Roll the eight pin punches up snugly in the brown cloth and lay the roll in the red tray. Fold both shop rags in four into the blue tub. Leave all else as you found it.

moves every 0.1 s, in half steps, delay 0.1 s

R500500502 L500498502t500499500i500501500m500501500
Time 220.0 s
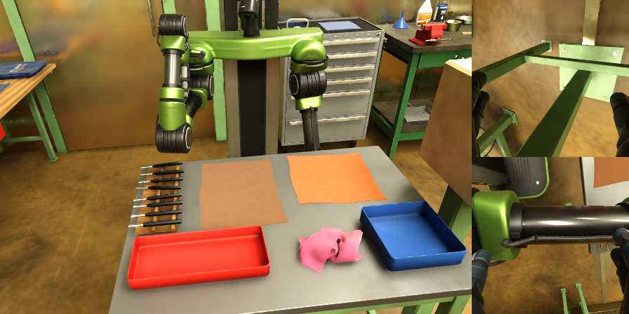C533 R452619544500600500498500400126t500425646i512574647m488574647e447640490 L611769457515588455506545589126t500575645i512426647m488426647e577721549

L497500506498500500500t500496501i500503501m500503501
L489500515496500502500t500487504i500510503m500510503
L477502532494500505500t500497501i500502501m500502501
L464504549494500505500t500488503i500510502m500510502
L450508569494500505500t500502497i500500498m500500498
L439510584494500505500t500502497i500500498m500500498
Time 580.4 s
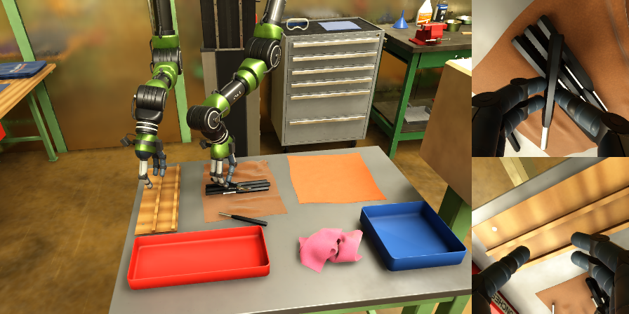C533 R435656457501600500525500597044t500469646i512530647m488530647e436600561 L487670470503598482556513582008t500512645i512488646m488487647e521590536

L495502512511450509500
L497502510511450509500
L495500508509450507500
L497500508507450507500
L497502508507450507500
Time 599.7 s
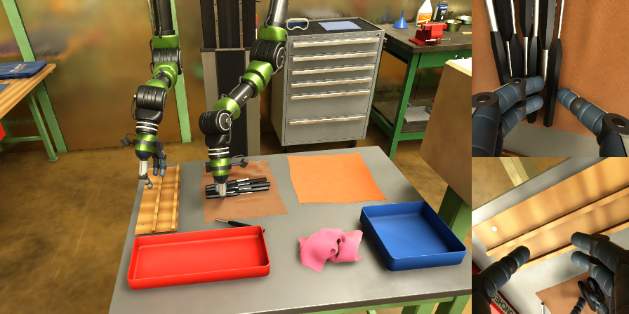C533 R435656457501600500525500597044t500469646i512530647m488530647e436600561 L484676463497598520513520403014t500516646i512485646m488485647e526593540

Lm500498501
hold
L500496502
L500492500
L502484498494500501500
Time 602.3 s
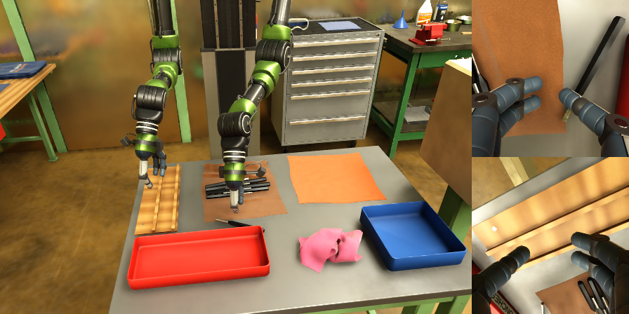C533 R435656457501600500525500597044t500469646i512530647m488530647e436600561 L496671440500600503491503400018t500518646i512483647m488483647e529591534

L522504456498514498500
L517506466498514500500
L512506477498514500500
L509508487
L506510495
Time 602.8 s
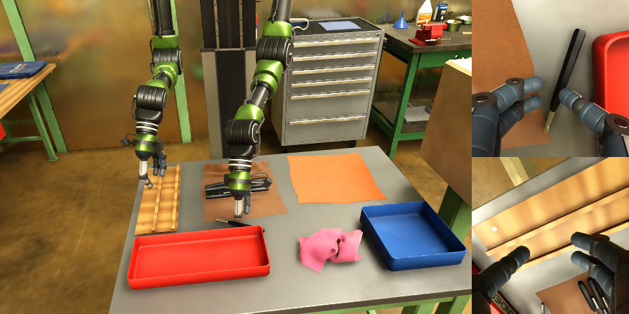C533 R435656457501600500525500597044t500469646i512530647m488530647e436600561 L500672432501600502482502402018t500518646i512483647m488483647e529587526

L502510500
L500508502
L500504502
hold
hold
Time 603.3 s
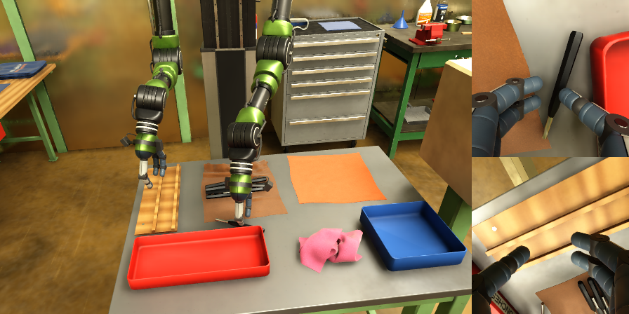C533 R435656457501600500525500597044t500469646i512530647m488530647e436600561 L500674431501600502480502402018t500518646i512483647m488483647e529585524

hold
L500504502
L500510502
L500514504
L503514506
L503514508
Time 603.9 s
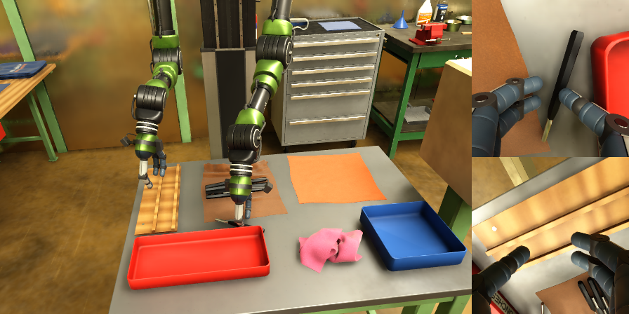C533 R435656457501600500525500597044t500469646i512530647m488530647e436600561 L500676431501600501480501402018t500518645i512483647m488483647e529585523

L503516510
L503516510
hold
Lt500501501
L505514512
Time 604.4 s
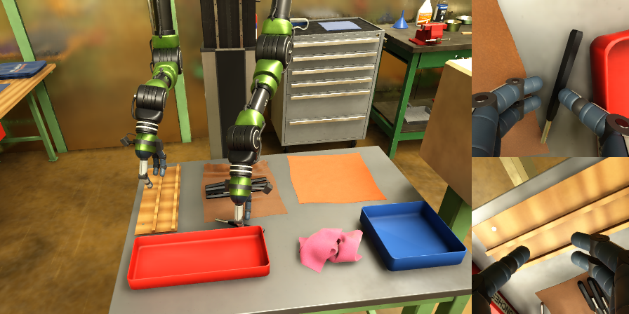C533 R435656457501600500525500597044t500469646i512530647m488530647e436600561 L500676431501600500480500402017t500517645i512483647m488483647e528584523

hold
L505514512
Lt500502502
hold
Lt500502501i500505500m500505500
hold
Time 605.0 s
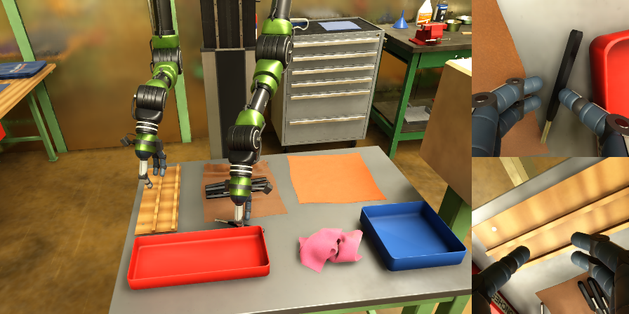C533 R435656457501600500525500597044t500469646i512530647m488530647e436600561 L500676431501600500480500402018t500518645i512483647m488483647e528584523

Li500505500m500505500
Li500505500m500505500
L503504506i500505500m500501500
Li500505500
Li500505500m500499500
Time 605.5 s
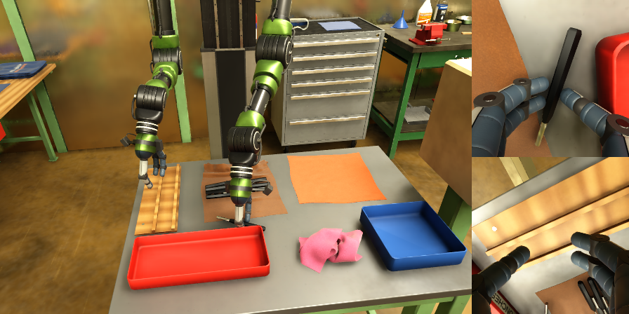C533 R435656457501600500525500597044t500469646i512530647m488530647e436600561 L500678432501600501480501402013t500519646i512490647m488488647e528584523

Lt500496499i500502499m500504499
Lt500492497i500504497m500507497
Lt500489496i500506496m500510496
hold
Li500506497m500508497
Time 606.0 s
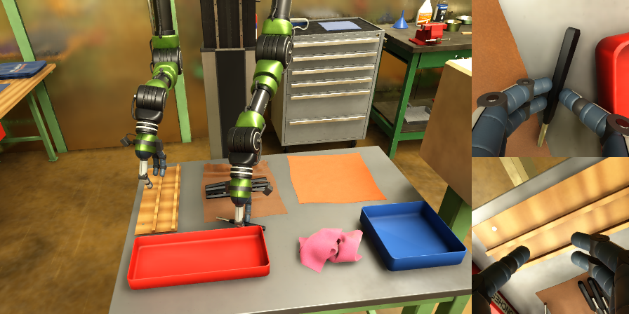C533 R435656457501600500525500597044t500469646i512530647m488530647e436600561 L500678432501600501480501402009t500518644i512493646m488490646e528584523

hold
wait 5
L503500506
L503496506
L503492506
L503486508
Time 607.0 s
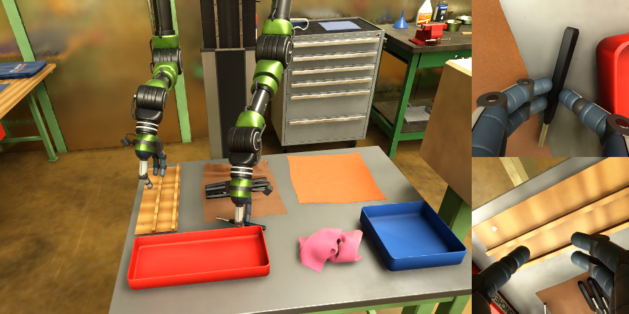C533 R435656457501600500525500597044t500469646i512530647m488530647e436600561 L500678432501600501480501402009t500517644i512493646m488490646e528584523

L503476508500498500500
L503468514500494502500
L504466518500492502500
L506468526500490502500
L509476531502488502500
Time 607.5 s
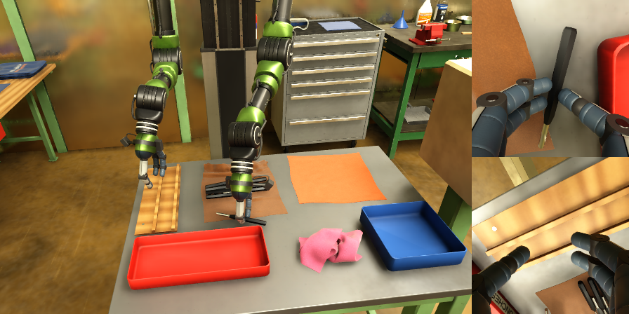C533 R435656457501600500525500597044t500469646i512530647m488530647e436600561 L501674434501600502483502402008t500517644i512493646m488490646e530587527

L511484537506486501500
L512490543508484501500
L514494549508484499500
L517496557508484499500
L517496561506484499500
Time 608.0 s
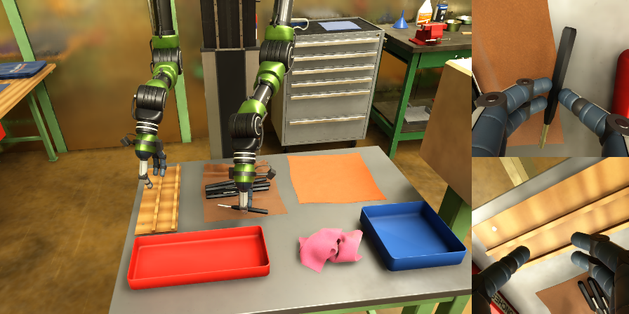C533 R435656457501600500525500597044t500469646i512530647m488530647e436600561 L503671441499600505492505400008t500517644i512493646m488490646e532592535

L518498563508484499500
L520498563508484499500
L517498561508482499500
L517498557508482499500
L512498549508482499500
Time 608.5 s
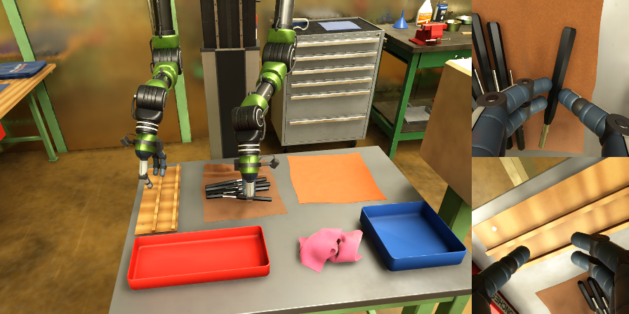C533 R435656457501600500525500597044t500469646i512530647m488530647e436600561 L506671453499600510503510401008t500517644i512493646m488490646e535596545

L510498541508484499500
L505500534
L505506530506494499500
L502508524506498499500
L502506518508500499500
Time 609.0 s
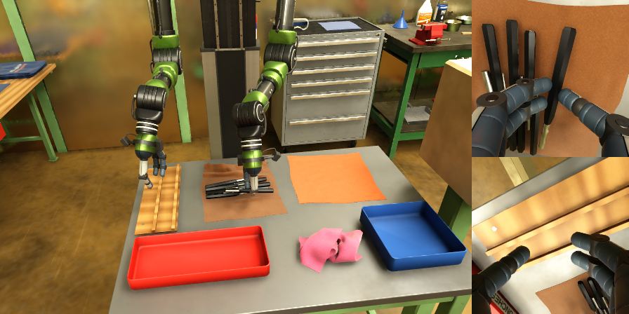C533 R435656457501600500525500597044t500469646i512530647m488530647e436600561 L508671461498599514513514402008t500517644i512493646m488490646e537598550

L501504512
hold
hold
hold
L498502502500494500500
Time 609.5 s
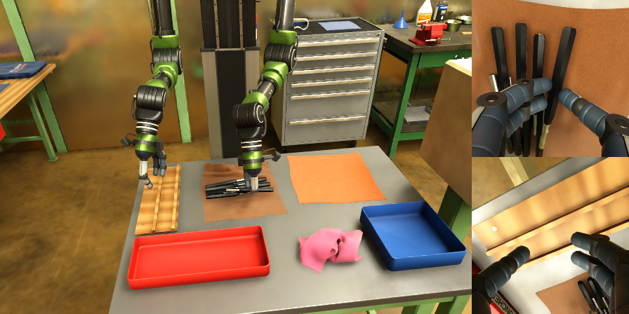C533 R435656457501600500525500597044t500469646i512530647m488530647e436600561 L508672463498598518513518402008t500517644i512493646m488490646e537598550

L494506505502490500500
L492510505502486498500
L493512507504484498500
L494512505
L498512504
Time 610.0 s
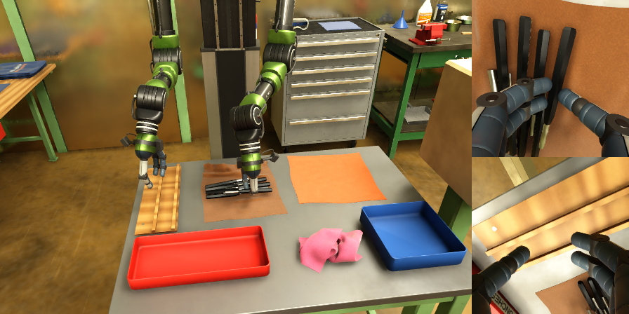C533 R435656457501600500525500597044t500469646i512530647m488530647e436600561 L507674464497598519520519404008t500517644i512493646m488490646e536598549

L500510502502498500500
hold
L500502502502500500500
hold
hold
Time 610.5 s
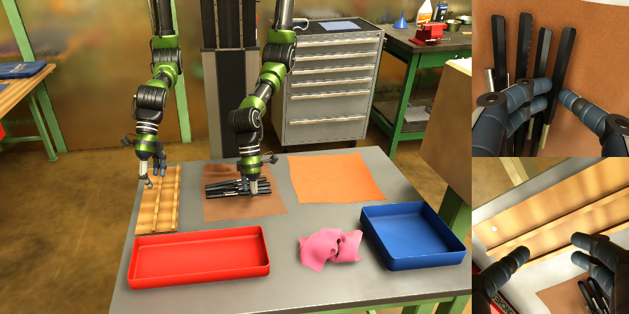C533 R435656457501600500525500597044t500469646i512530647m488530647e436600561 L507676464497598520522520405008t500517644i512493646m488490646e535597548

hold
Lt500496499i500503499m500504499
Lt500499500i500501500m500501500
Lt500501500i500498500m500499500
Lt500504500i500493500m500493500
Lt500503501i500490501m500492501
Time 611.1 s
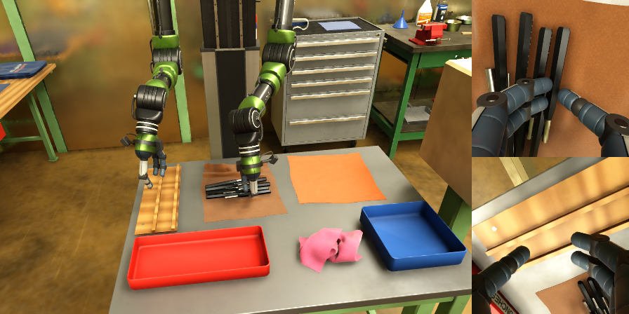C533 R435656457501600500525500597044t500469646i512530647m488530647e436600561 L507676464497598521522521405009t500517644i512493646m488490646e535597548

Lt500500501
hold
Li500497500m500497500
Li500497500
L500496502
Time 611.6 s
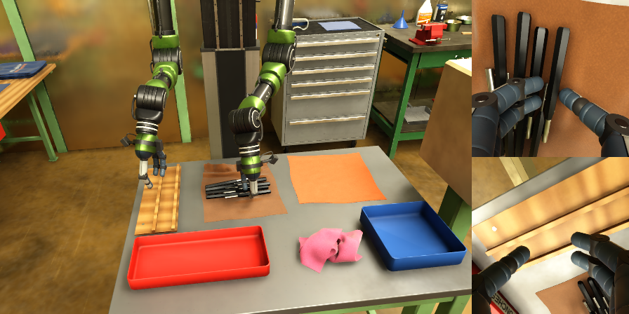C533 R435656457501600500525500597044t500469646i512530647m488530647e436600561 L507676464498598521522521405017t500518645i512484646m488483647e535597548

L500490502498500500500
L498480504494502501500
L497472506490502501500m500501500
L497468506488504499500i500500501
L497474506t500501500
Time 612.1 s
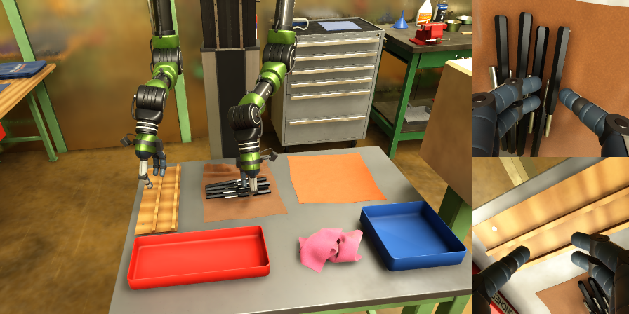C533 R435656457501600500525500597044t500469646i512530647m488530647e436600561 L506673464497598517521517404019t500518645i512482646m488482646e536598549

L498482504494502499500i500501500
hold
hold
hold
L500500502498500500500t500502500i500497500m500497500
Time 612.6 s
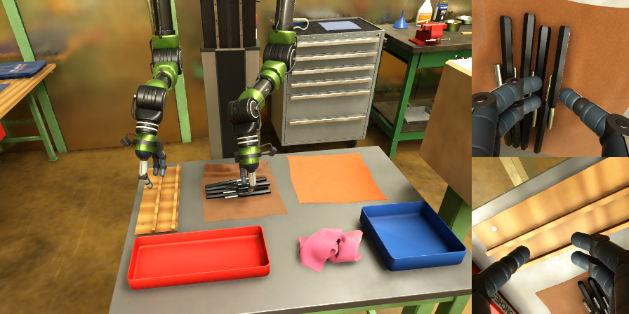C533 R435656457501600500525500597044t500469646i512530647m488530647e436600561 L506670464498599514520514403019t500519646i512483647m488483646e537599552

L498500504t500504500i500496500m500495500
L496500504496500500500t500505500i500495500m500494500
L497498506m500496500
L495498506496500500500t500505500i500495500m500495500
L495498506496500500500
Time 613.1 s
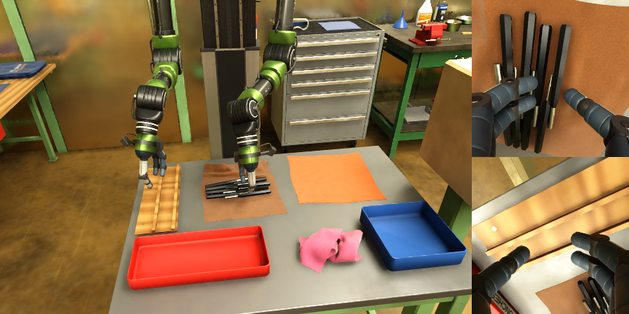C533 R435656457501600500525500597044t500469646i512530647m488530647e436600561 L505670465498599512520512403030t500524646i512478647m488477646e537599553

L493500509496500500500t500505500i500494500m500495500
L493500509496500498500i500496500
L491500511496500498500t500505500i500495500m500495500
L491500511496500498500
L489500513496500500500t500505500i500494500m500494500
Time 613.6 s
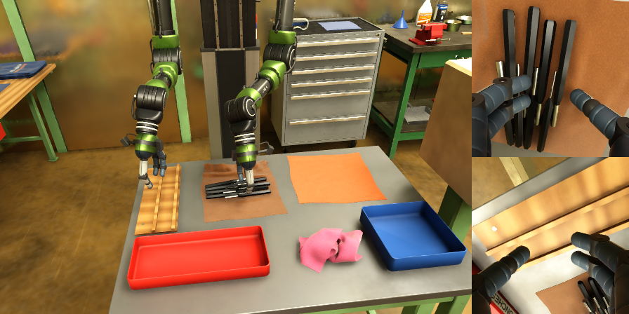C533 R435656457501600500525500597044t500469646i512530647m488530647e436600561 L504670466499600510520510403043t500531646i512471647m488470647e537599555

L489500513496500500500i500496500m500496500
L489500513496500500500t500506500i500494500m500494500
L489500511496500500500t500504500i500496500m500497500
L489500511496500500500t500506500i500494500m500494500
L489500513496500500500t500503500i500496500m500496500
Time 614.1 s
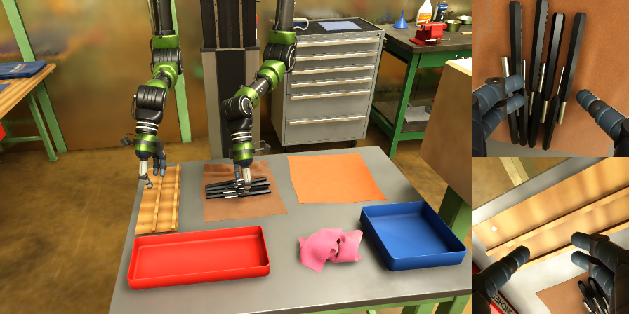C533 R435656457501600500525500597044t500469646i512530647m488530647e436600561 L501671468499600507520507402057t500538646i512464647m488464647e537600557

L489500513496500498500t500505500i500494500m500494500
L489500513496500498500i500496500
L489500511496500498500t500506500i500494500m500494500
L491502511496500500500t500504500i500496500m500496500
L493502511496500500500t500506500i500495500m500495500
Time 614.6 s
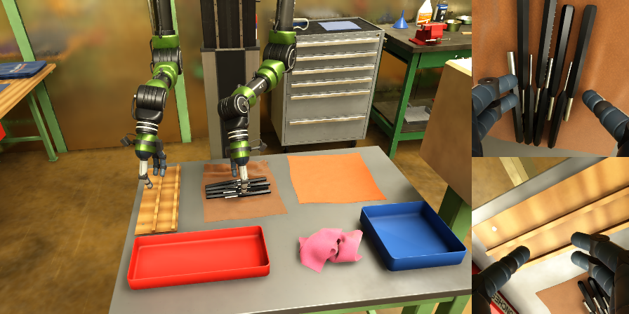C533 R435656457501600500525500597044t500469646i512530647m488530647e436600561 L499671470500600504520504402071t500545646i512456647m488456647e538600559

L493502511496500500500i500496500m500496500
L495502510496500500500t500506500i500494500m500494500
L495502508496500500500t500504500
L497508508t500505500i500495500m500495500
L497512506t500504500i500496500m500496500
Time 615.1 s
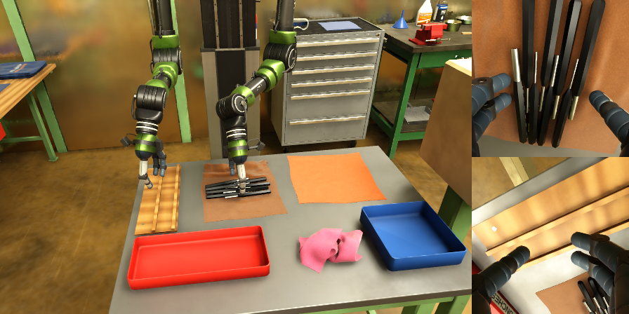C533 R435656457501600500525500597044t500469646i512530647m488530647e436600561 L498672471500600502520502402085t500552646i512449647m488449647e538600561

L499518506t500505500i500495500m500495500
L499520506m500496500
L500520504
L500518502
L500514502
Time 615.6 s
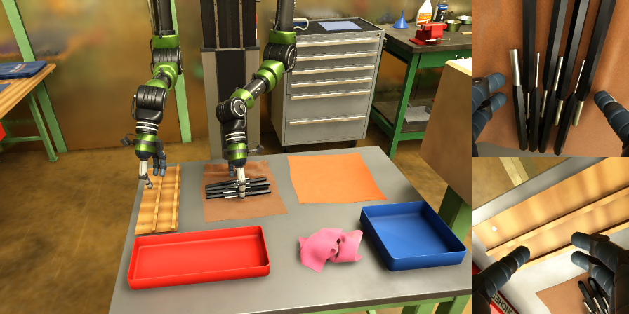C533 R435656457501600500525500597044t500469646i512530647m488530647e436600561 L497675472499600501520501402096t500557646i512444647m488444647e538600561

L500510502
L500506502
hold
hold
hold
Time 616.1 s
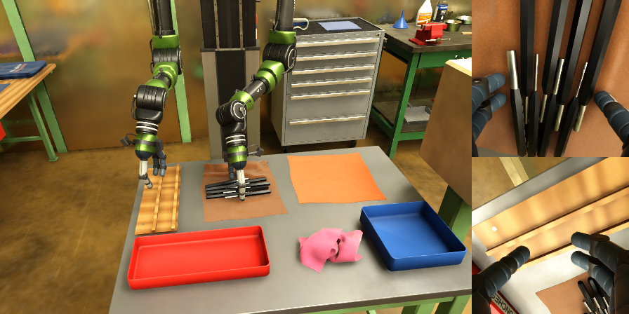C533 R435656457501600500525500597044t500469646i512530647m488530647e436600561 L497677472499600501520501402094t500556646i512445647m488445647e538600561

hold
Lt500497500i500502500m500503500
Lt500498500
L502498500t500498500m500502500
L502498498t500496500i500504500m500503500
Lt500499500i500501500m500501500
L502500496t500496500i500503500m500504500
Lt500499500i500501500m500501500
L502500496t500496500i500503500m500504500
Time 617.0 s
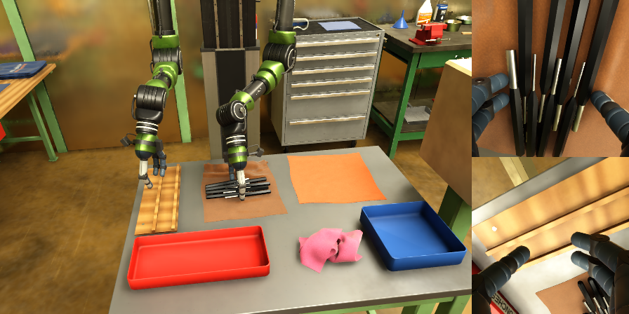C533 R435656457501600500525500597044t500469646i512530647m488530647e436600561 L497677471499600501520501402087t500552646i512448647m488448647e538600560

L502498496t500495500i500504500m500505500
L501498494t500496500m500504500
L501498494t500495500i500505500m500506500
hold
L502498496t500496500i500505500m500507500
